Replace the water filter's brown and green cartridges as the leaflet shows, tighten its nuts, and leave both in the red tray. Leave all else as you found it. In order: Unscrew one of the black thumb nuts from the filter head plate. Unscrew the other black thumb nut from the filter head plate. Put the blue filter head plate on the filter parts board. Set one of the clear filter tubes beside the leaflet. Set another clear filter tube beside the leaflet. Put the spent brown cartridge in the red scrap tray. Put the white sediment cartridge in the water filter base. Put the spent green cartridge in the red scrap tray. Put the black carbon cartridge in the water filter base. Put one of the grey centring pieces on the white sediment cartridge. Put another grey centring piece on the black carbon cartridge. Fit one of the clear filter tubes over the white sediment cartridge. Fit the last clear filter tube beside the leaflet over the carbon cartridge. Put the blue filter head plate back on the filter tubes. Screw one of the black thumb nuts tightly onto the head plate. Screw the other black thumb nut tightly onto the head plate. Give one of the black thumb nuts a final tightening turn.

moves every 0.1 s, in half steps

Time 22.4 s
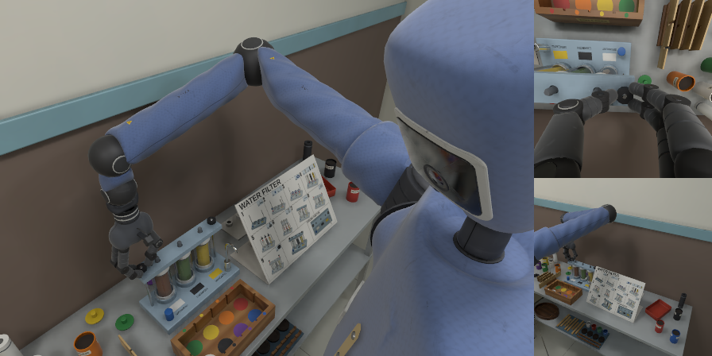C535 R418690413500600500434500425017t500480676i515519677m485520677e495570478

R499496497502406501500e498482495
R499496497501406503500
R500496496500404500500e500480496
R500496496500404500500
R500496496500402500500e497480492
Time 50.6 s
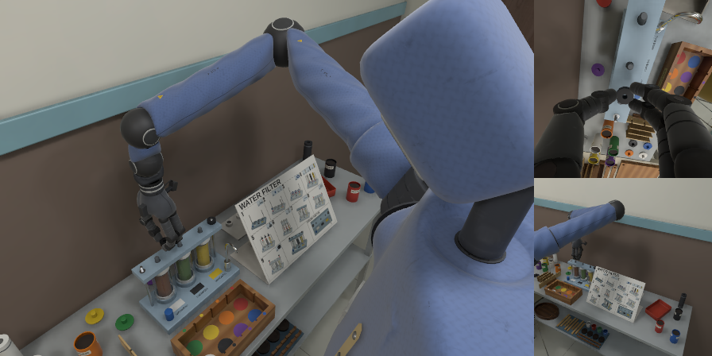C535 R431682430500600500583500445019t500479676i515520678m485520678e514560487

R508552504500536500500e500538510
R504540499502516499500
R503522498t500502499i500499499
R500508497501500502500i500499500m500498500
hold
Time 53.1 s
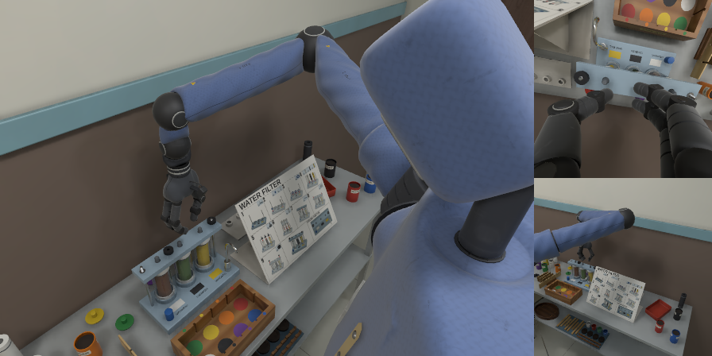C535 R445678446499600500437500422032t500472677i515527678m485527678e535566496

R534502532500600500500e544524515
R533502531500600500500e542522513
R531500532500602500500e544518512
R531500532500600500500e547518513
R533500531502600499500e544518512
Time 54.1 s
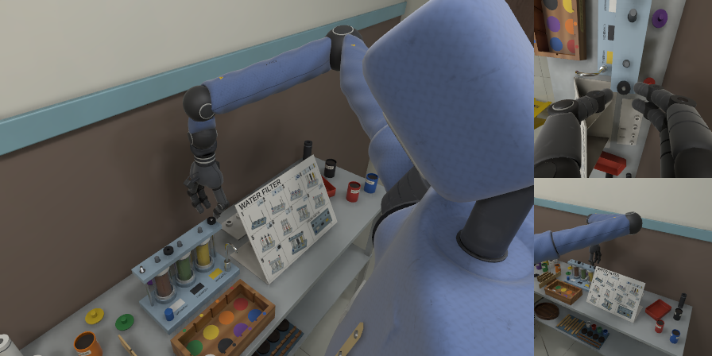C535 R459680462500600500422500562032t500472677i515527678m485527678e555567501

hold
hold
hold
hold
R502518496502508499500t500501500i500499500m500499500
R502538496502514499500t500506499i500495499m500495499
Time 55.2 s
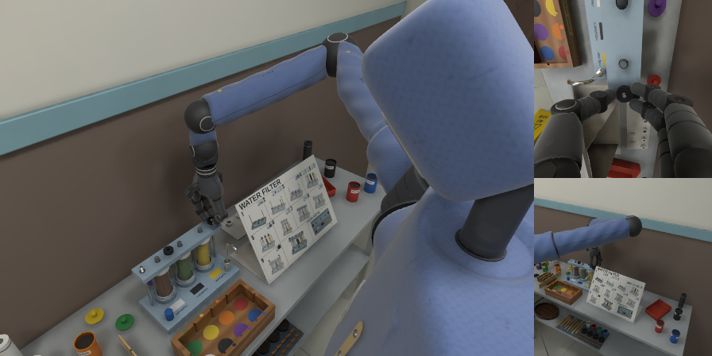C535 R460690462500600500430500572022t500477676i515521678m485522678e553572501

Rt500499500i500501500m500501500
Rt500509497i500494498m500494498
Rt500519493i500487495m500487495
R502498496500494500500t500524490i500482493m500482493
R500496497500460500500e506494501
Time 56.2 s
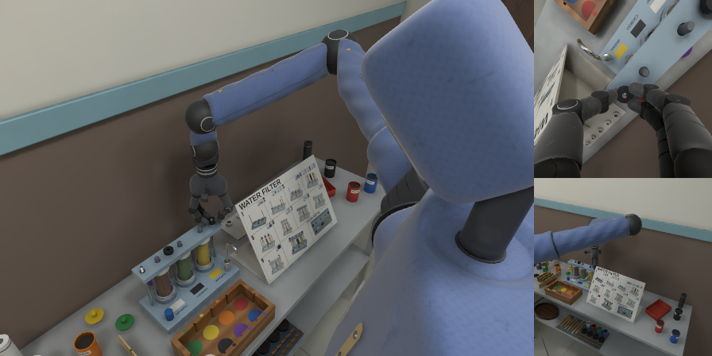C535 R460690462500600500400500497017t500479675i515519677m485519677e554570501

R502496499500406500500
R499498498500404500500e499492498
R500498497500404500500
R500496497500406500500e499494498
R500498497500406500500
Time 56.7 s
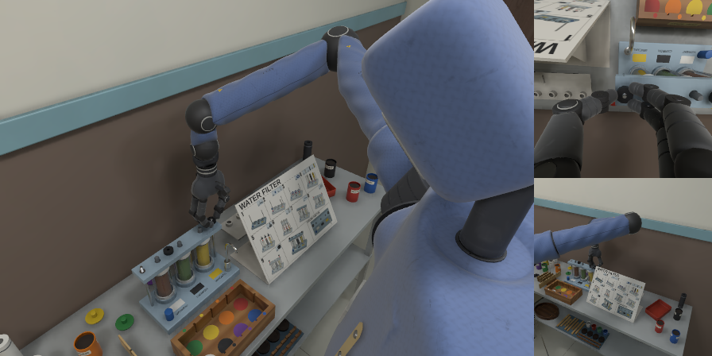C535 R460690463500600500440500420017t500480675i515519677m485519677e553567500

R500498497501406502500e498492497
R500496497501406502500
R500496497500404500500
R500498497500404500500e495492496
R499498496500406500500
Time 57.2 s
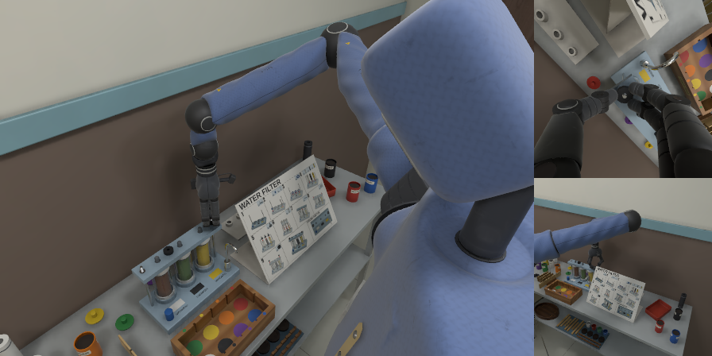C535 R459690463500600500517500401017t500480675i515519677m485519677e552564500

R499496496500406500500
R499498496500406500500e496492498
R499498496500406500500
R501496494500406500500e495488496
R502496496500406500500
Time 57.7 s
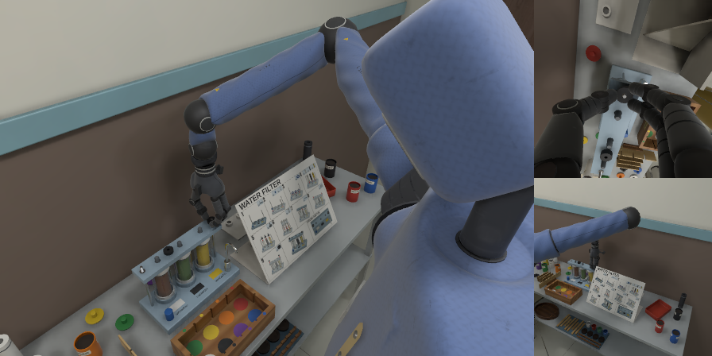C535 R459690462500600499591500459017t500480675i515519677m485519677e551560498

R502498496500406500500
R502498496500406500500e495488496
R502496496501406502500
R502496496501404502500
R502498496500404500500e494488495
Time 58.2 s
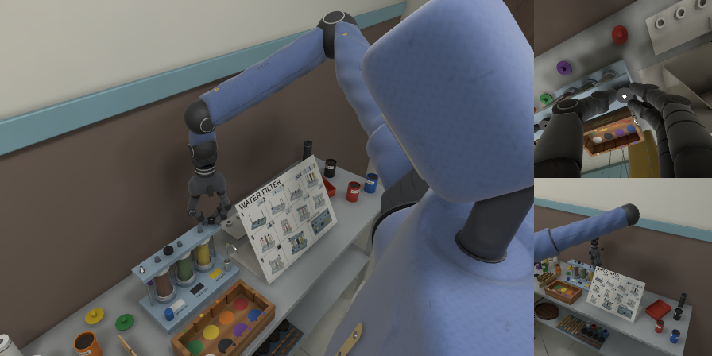C535 R459690462500600499589500546017t500480675i515519677m485519677e550557497

R502498496502406499500
R502496496502406499500
R502496496500406500500e498488497
R503498498500406500500
R503498498500406500500e494488495
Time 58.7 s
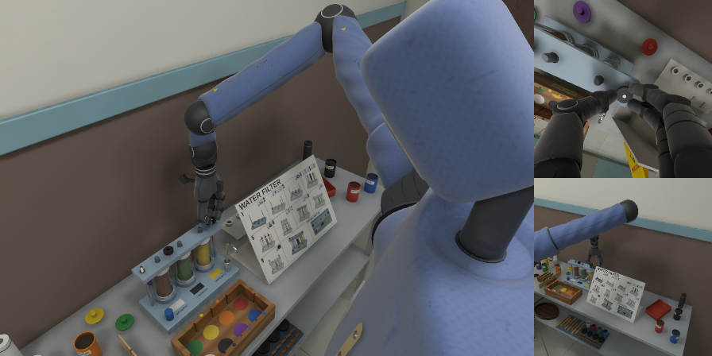C535 R459690462501600500528500596017t500480675i515519677m485519677e548552496

R503496498500406500500
R503496498500424500500t500511496i500491497m500491497
R502498499500456500500t500499500i500499500m500499500
R500498497500482500500t500499500i500501500m500501500e505514506
Rt500498500i500503500m500503500
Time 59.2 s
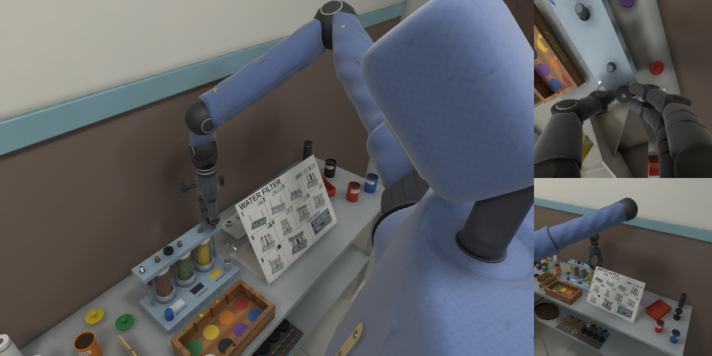C535 R459690462501600500464500593020t500477676i515520678m485520678e548551495

Rt500498500
Rm500502500
Ri500501500
R500496497500520500500t500501500
R500496497500558500500
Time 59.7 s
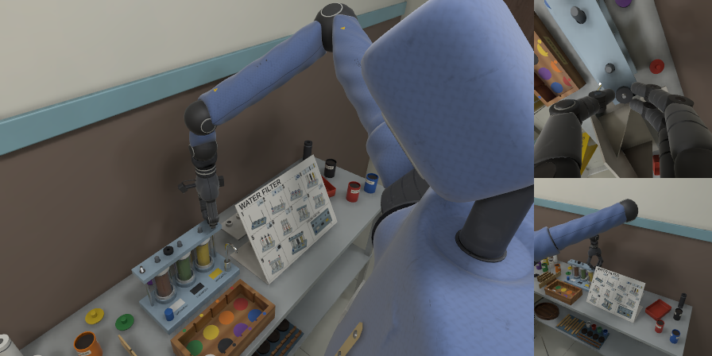C535 R459690462501600500476500597024t500476676i515522678m485523678e548552496

R499498496500586500500e505518506
R499498496500594500500t500499500i500502500m500502500
R498496497503594500500t500498500
R500498497502594499500e505516506
R500498497500596500500i500501500m500501500
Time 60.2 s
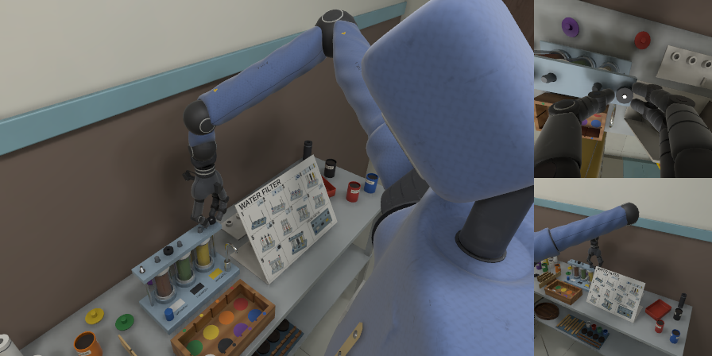C535 R459690462501600500560500580027t500474676i515524678m485524678e549556497

R499498498500596500500t500499501e508518507
R500498500500596500500
R500496500500598500500i500501500e506516505
R502496499500598500500m500501500
R500496497503594500500
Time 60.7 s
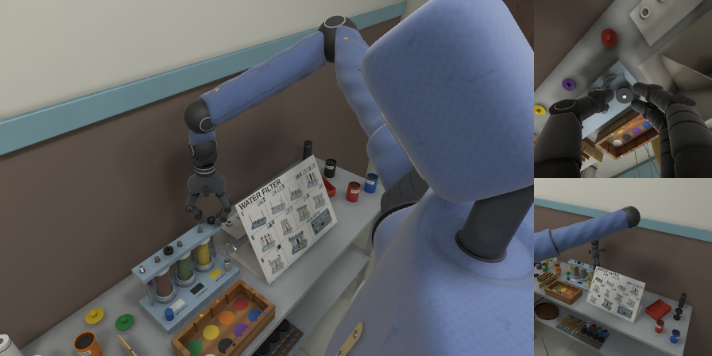C535 R459690462500600499600500501029t500474677i515525678m485525678e551560498

R502498499502594499500e504514505
R502498499500594500500
R502496499500594500500e508514504
R503498498500594500500
R503496498500594500500e505516504
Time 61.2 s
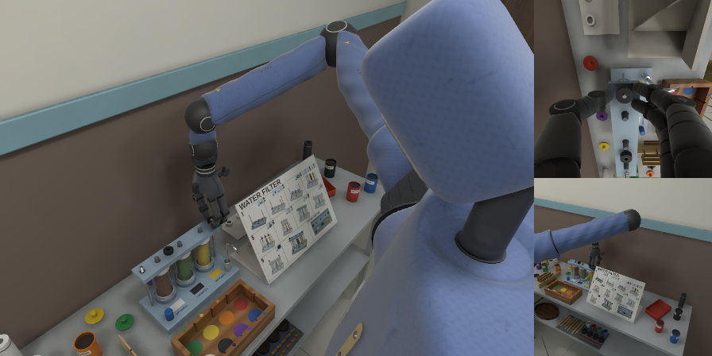C535 R459690463500600499563500423029t500474677i515525678m485526678e552564499

R503496498500594500500
R502496499500592500500e505512504
R503498498500592500500
R502498496500594500500
R504498495500594500500e504512502
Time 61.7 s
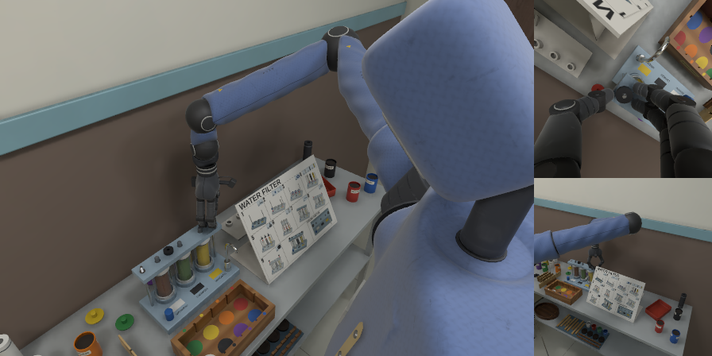C535 R459690463499600499480499402029t500474677i515525678m485526678e554567500

R503496498502594499500
R502496496502594499500
R502498496500594500500e505512504
R504498495500592500500
R502496493500592500500
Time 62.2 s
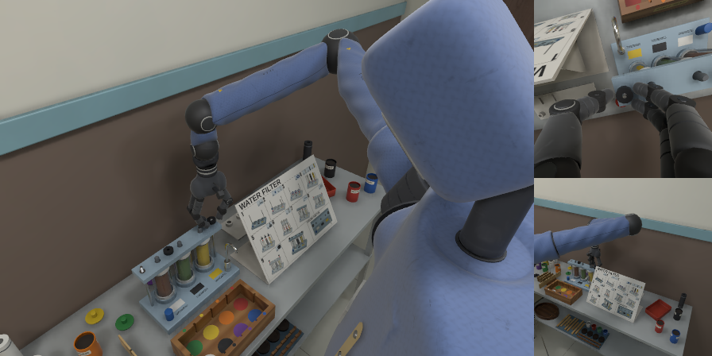C535 R460690462500600500411500454029t500474677i515525678m485526678e554569501

R501496494500594500500t500505500i500496501m500496501e505512504
R502498496500594500500
R501496494500594500500t500505500i500495500m500495500e501508502
R501496494500594500500t500504500i500494500m500494500
R499496496501594502500t500504499i500497499m500497499e504508502
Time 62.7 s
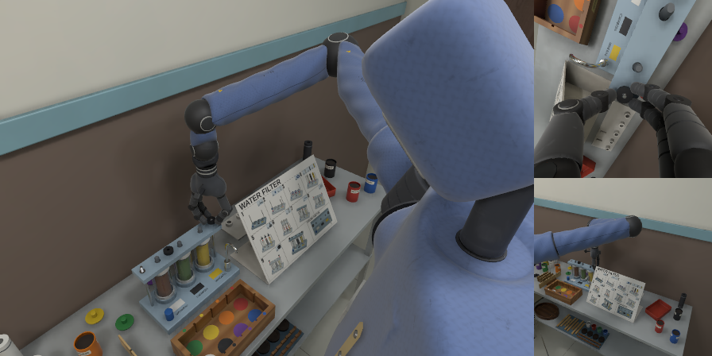C535 R460690462500600500409500541020t500478677i515521679m485520679e554571501

R499498496500570500500t500508497i500495498m500495498
R500496497500498500500t500513495i500492497m500493497
R502496499500434500500t500512495i500492497
R502496499500410500500t500511496e502492499
R502496499500406500500t500511496
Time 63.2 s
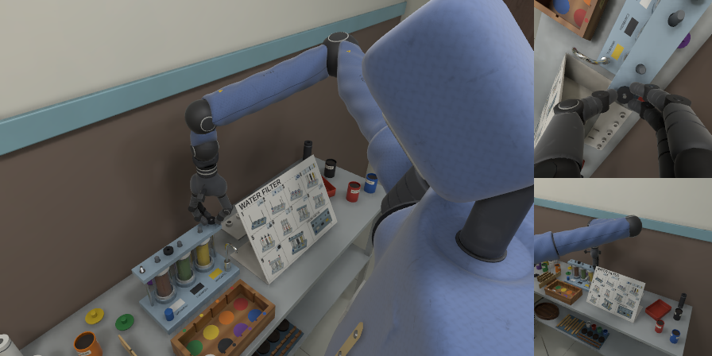C535 R460690462500600500401500512018t500479676i515520678m485519678e554571501

R499496498501406502500
R499496498501406502500e502494499
R499494498500406500500
R499496498500406500500
R499496498500406500500e498490497
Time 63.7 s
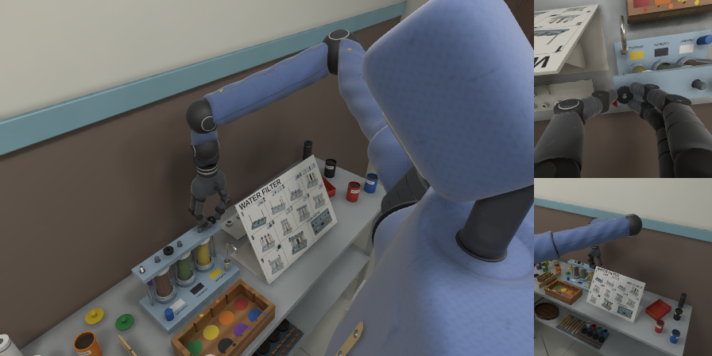C535 R460690463499600500428499430017t500480676i515520678m485519678e554569501

R499494498500406500500
R498494497500406500500
R498496497501406502500e499496498
R499496496501406502500
R499494496500408500500e499490498
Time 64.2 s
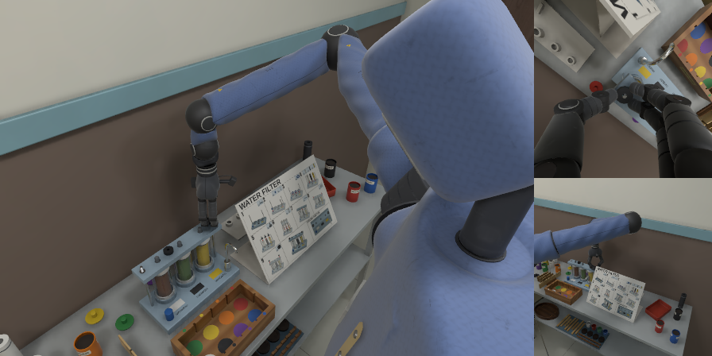C535 R459690463499600499509499400018t500479676i515520678m485519678e553566500

R499496496500408500500
R499496496500406500500
R499496496500406500500e496492498
R501496494501406502500
R501494494501406502500e498490497
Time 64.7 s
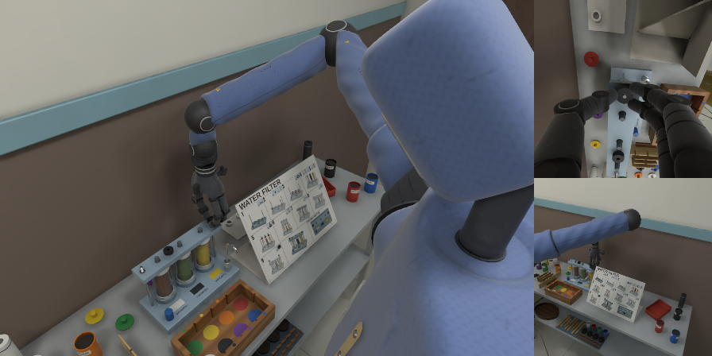C535 R459690462500600499583500444018t500479676i515520678m485519678e552563499

R501496494500406500500
R501496494500404500500e495490496
R501494494500404500500
R501496494500404500500e495490496
R502496496500402500500
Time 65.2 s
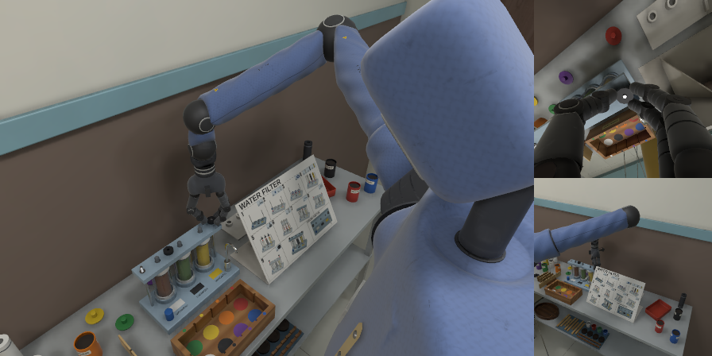C535 R458690462501600499595500531017t500480676i515520678m485519678e550560498

R504494495501402502500e496486495
R504496495501402502500
R502496496500402500500
R503496498500402500500e498490497
R503496498500404500500
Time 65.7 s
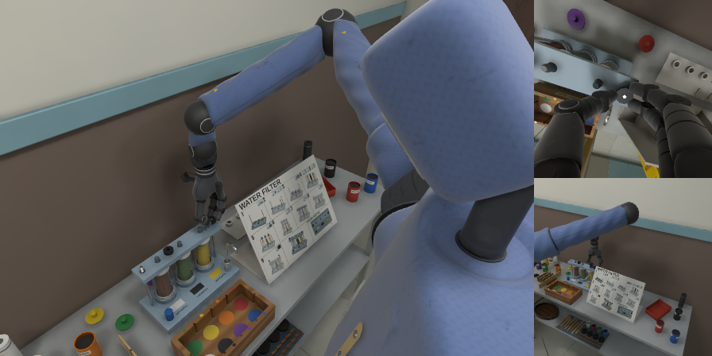C535 R459690461500600500532500595017t500480676i515520678m485519678e549555497

R503494498500404500500
R503496498500402500500e499488496
R503496498500412500500t500507497i500495498m500496498
R502494499500444500500t500502500i500499500m500499500
R500496497500476500500t500499500i500501500m500501500e505514506
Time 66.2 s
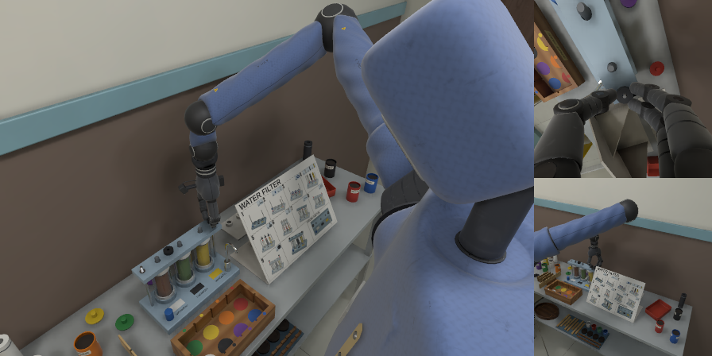C535 R459690462500600500462500592019t500478677i515521678m485520678e548552496

R500496497t500498500i500502500m500503500
Rt500497500i500504500m500504500
Rt500496500i500504500m500504500
hold
hold
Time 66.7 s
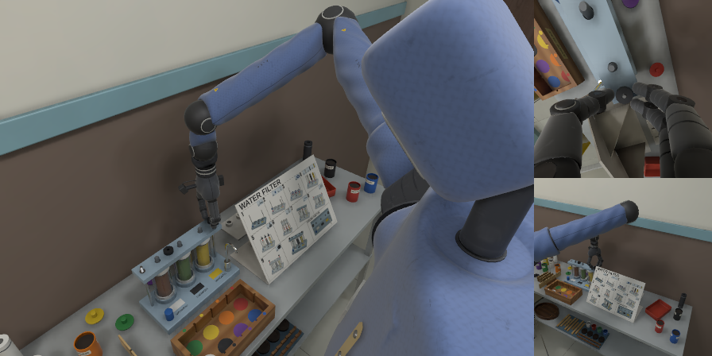C535 R459690462500600500461500592028t500474677i515525678m485524678e548554496

R500496497500538500500m500501500
R500498497500578500500
R500498497500594500500e504518505
R498498497500596500500
R498496497500594500500
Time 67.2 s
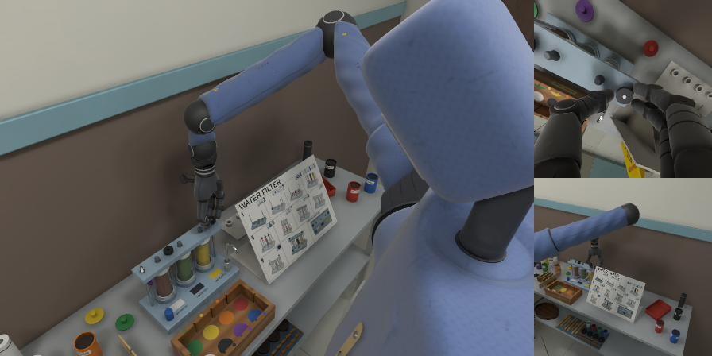C535 R459690462501600499533500594029t500474677i515525678m485525678e549557497

R500498497502594499500e505516506
R500496497503594500500
R500498497501594502500e502516503
R499498498500594500500
R500496500500594500500
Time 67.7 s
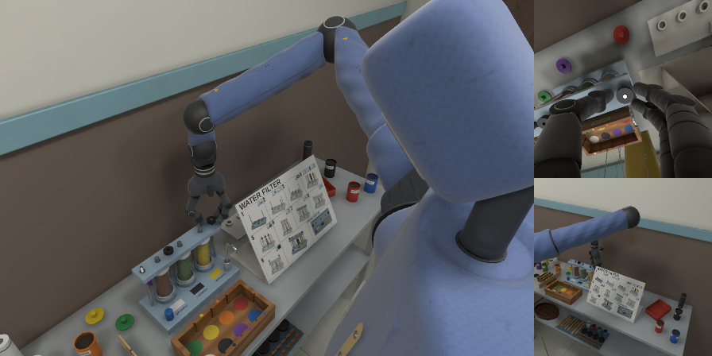C535 R458690462500600500591500541029t500474677i515525678m485525678e550560498

R502496499500594500500e505514504
R502496499500594500500
R502498499500594500500
R502498499500594500500e509516506
R502496499500594500500
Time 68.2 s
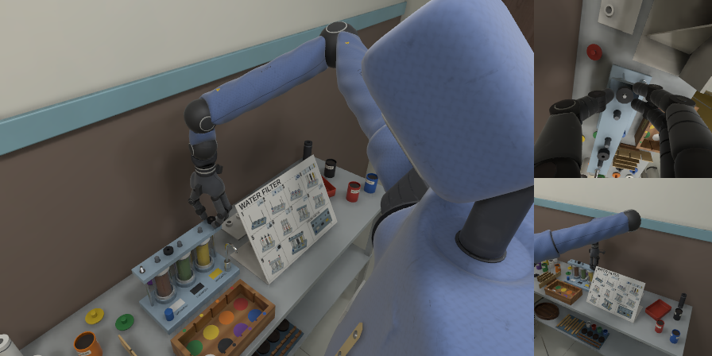C535 R459690462500600499585500447029t500474677i515525678m485525678e552564500

R503496498500594500500e504510502
R503498498500594500500
R500496497500594500500
R503498498502594499500e506514505
R504498499502594499500
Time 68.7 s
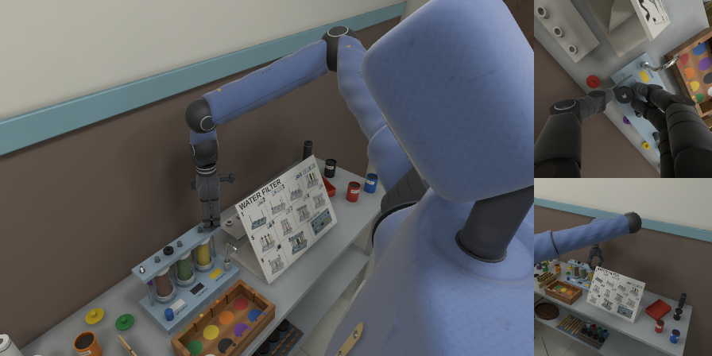C535 R459690463500600500520500402029t500474677i515525678m485525678e553567500

R502496496500594500500e508512504
R502496496500596500500
R504496495500594500500e504510502
R504498495500594500500
R502496496500594500500
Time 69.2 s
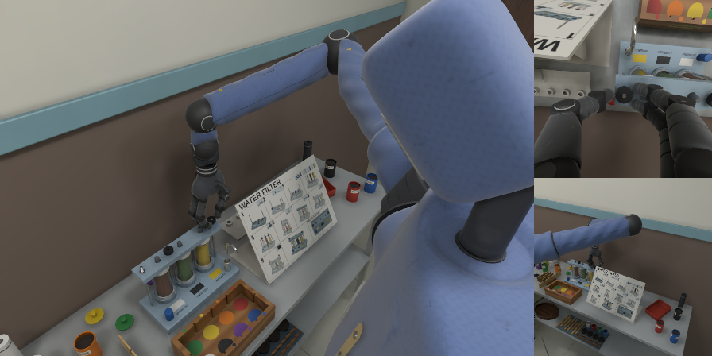C535 R460690462500600500429500429029t500474677i515525678m485525678e554570501

R502498496500594500500e501510502
R501498494500594500500
R501496494500594500500t500506500i500495500m500496500
R501496494500594500500e501510502
R502496496500594500500t500506500i500495500m500496500
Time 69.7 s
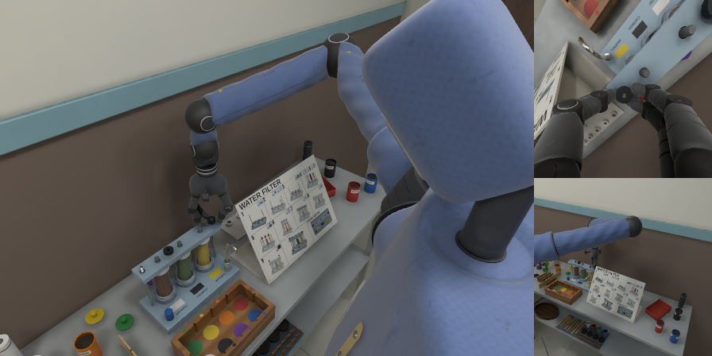C535 R460690462500600500401500511022t500477677i515521678m485522678e554572501

R501496494500594500500t500500499i500495500m500496500
R501498494500594500500i500499500m500496500e501510502
Rt500506498i500497499m500498499
R500498497500476500500t500512497i500495498m500496498
R502498499500424500500t500513496i500494498m500495498
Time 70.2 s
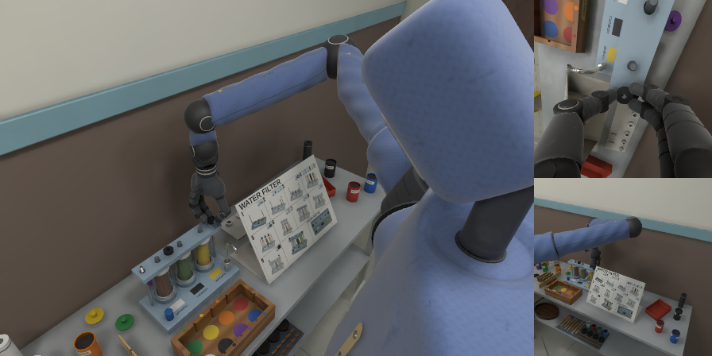C535 R460690462500600500409500541018t500479677i515519678m485520677e554573502

R502496499500408500500t500510497i500495498e506494501
R500496500501404502500t500510496i500494497m500494498
R500496500501404502500t500511496i500493497m500493498e500490497
R500496500500406500500t500512495i500492497
R499496498500406500500t500512496
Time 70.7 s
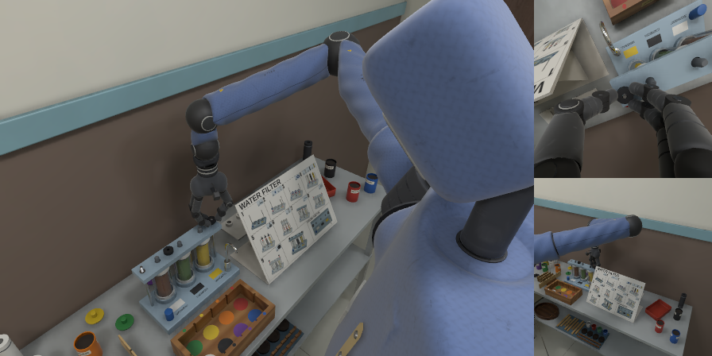C535 R460690462500600500407500463017t500480676i515519677m485520678e554571501

R499496498500406500500e499494498
R497496500500406500500
R498496497501406502500
R498496497501406502500e499494498
R498496497500406500500
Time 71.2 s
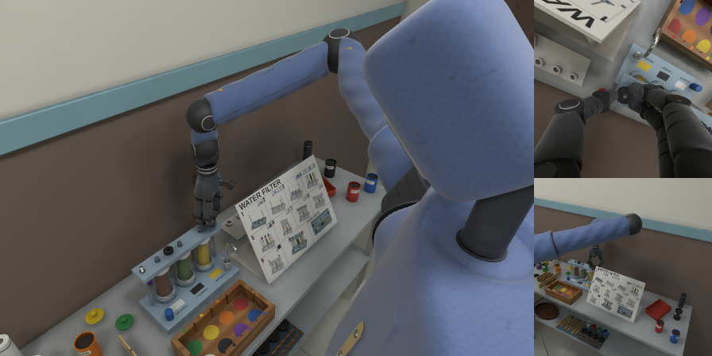C535 R459690463500600500478500402017t500480677i515519677m485520678e554569501

R496496495500406500500
R496496495500406500500e496492498
R498496494500406500500
R498496494501406502500e498492497
R498496494501406502500
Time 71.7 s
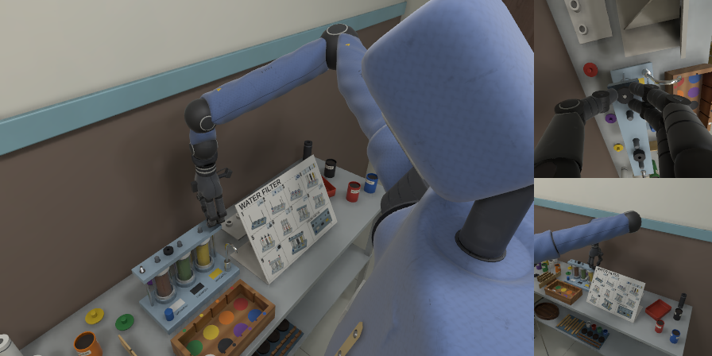C535 R459690463500600500562500422017t500480677i515519677m485520678e553566500

R500496493500406500500e496492498
R500496493500406500500
R500496493500406500500e496492498
R501496494500404500500
R502496493500402500500t500511496m500492497e498488497
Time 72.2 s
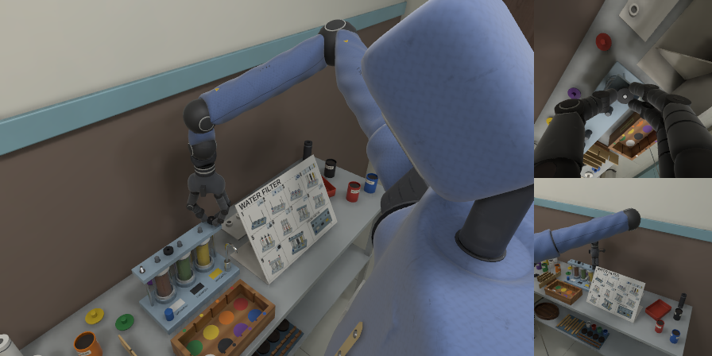C535 R458689462500600499600500491017t500480677i515519677m485520678e551563499

R502496493500402500500
R502496493500404500500
R504496495500404500500e499494498
R504496495500402500500
R504496495500402500500e498488497
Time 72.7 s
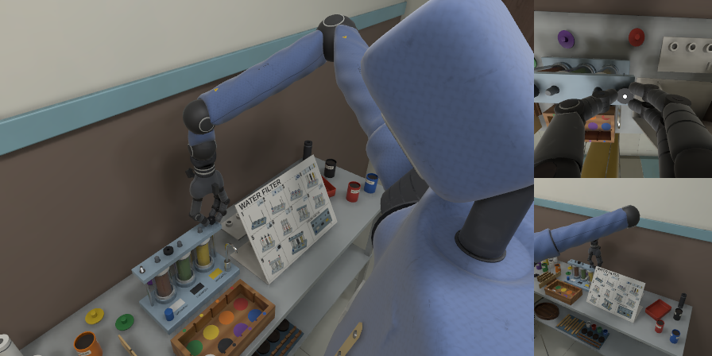C535 R459689462501600500560500580017t500480677i515519677m485520678e550559498

R505496496500402500500
R503496498500402500500e498488497
R503496498500404500500
R503496498500406500500e500488497
R503496498500422500500t500506498i500496499m500496499
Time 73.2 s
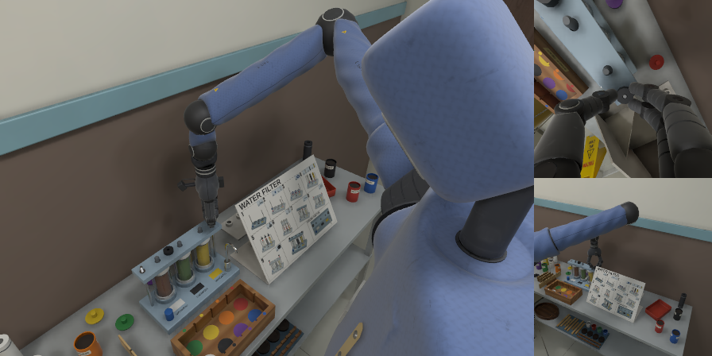C535 R459689461501600500474500597017t500480677i515519677m485520677e549555497

R502496499500454500500t500501500i500499500m500499500e505508504
R502496499500480500500t500499500i500501500m500501500
Rt500498500i500503500m500503500
Rt500497500i500504500m500504500
Rt500496500i500504500m500504500
